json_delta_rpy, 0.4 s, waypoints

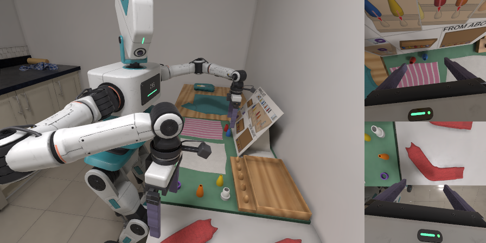R 363 -422 149, 0 0 -100, 0 -100 0, 128. L 514 285 104, 0 0 -100, 14 -99 0, 128. Base. Camera 475 -746 577, -21 87 -45, 96 26 5

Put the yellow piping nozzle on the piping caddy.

{"right": {"position": {"x": 18.6, "y": 38.2, "z": -9.2}, "grip": 0.69}, "left": {"position": {"x": 0.0, "y": 0.8, "z": -0.1}}}
